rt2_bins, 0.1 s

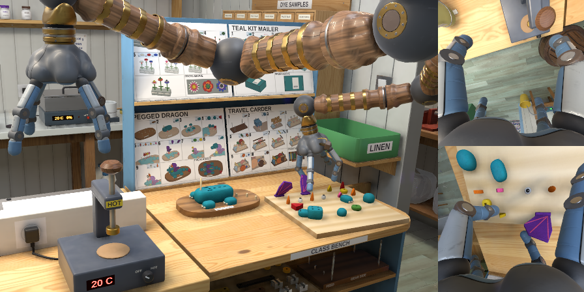R 495 -581 929, -28 -10 -96, 95 9 -29, 73, tips 0 -48 179, 144 0 159, 1 45 178, -145 0 159. L 675 449 1257, 0 0 -100, 0 -100 0, 195, tips 0 110 179, 110 0 179, 0 -110 179, -110 0 179. Base. Camera -66 1055 1490, 51 -82 -26, -84 -54 4

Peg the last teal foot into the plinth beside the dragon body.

0 128 128 129 128 128 128 157 128 128 128 128 128 128 127 129 128 128 128 128 128 128 128 128 128 128 0 128 128 128 128 128 128 128 128 128 128 128 128 128 128 128
